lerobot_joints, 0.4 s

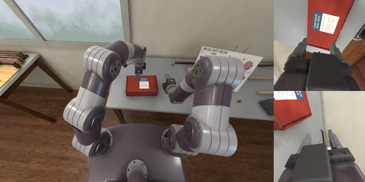R joints 7 -2 46 128 -9 -58 -88, 465 -214 175, 91 1 -41, 41 0 91, 60. L joints -27 24 18 79 -6 50 -60, 502 -12 195, 19 0 -98, -98 0 -19, 80. Torso joints 709. Base. Head 0 57. Camera 12 -1 722, 54 0 -84, 0 -100 0
{"right_j1.pos": 7.5, "right_j2.pos": -1.9, "right_j3.pos": 45.7, "right_j4.pos": 128.1, "right_j5.pos": -8.8, "right_j6.pos": -57.5, "right_j7.pos": -88.5, "right_grip.pos": 64, "left_j1.pos": -26.6, "left_j2.pos": 23.6, "left_j3.pos": 18.3, "left_j4.pos": 78.6, "left_j5.pos": -6.3, "left_j6.pos": 49.9, "left_j7.pos": -59.5, "left_grip.pos": 85, "t1.pos": 709.0, "forward.pos": 0.0, "left.pos": 0.0, "turn_left.pos": 0.0, "pan.pos": 0.1, "tilt.pos": 57.0}

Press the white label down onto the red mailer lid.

{"right_j1.pos": 11.8, "right_j2.pos": -1.3, "right_j3.pos": 44.2, "right_j4.pos": 126.6, "right_j5.pos": -13.6, "right_j6.pos": -55.5, "right_j7.pos": -87.3, "right_grip.pos": 64, "left_j1.pos": -25.8, "left_j2.pos": 22.7, "left_j3.pos": 18.2, "left_j4.pos": 78.2, "left_j5.pos": -6.6, "left_j6.pos": 50.3, "left_j7.pos": -60.2, "left_grip.pos": 85, "t1.pos": 708.2, "forward.pos": -0.1, "left.pos": -0.2, "turn_left.pos": 0.0, "pan.pos": 0.1, "tilt.pos": 57.0}
